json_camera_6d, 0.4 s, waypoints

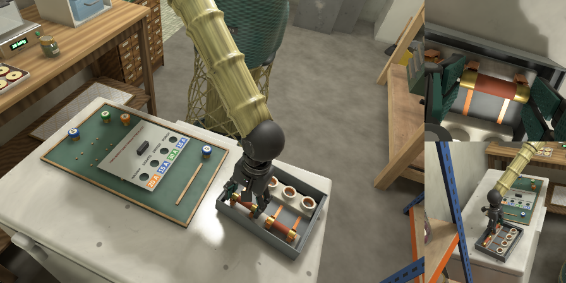R 88 153 731, -6 68 73, -81 -46 36, 75. Base. Camera 694, 7 -68 -73
{"arm": {"position": [0.088, 0.153, 0.731], "rotation": [-0.581, 0.574, -0.578, -0.812, -0.464, 0.355], "gripper": 0.075}, "base": [0.000, 0.000, 0.000]}

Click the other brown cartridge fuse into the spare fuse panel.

{"arm": {"position": [0.086, 0.166, 0.744], "rotation": [-0.582, 0.572, -0.578, -0.810, -0.464, 0.358], "gripper": 0.056}, "base": [0.000, 0.000, 0.000]}
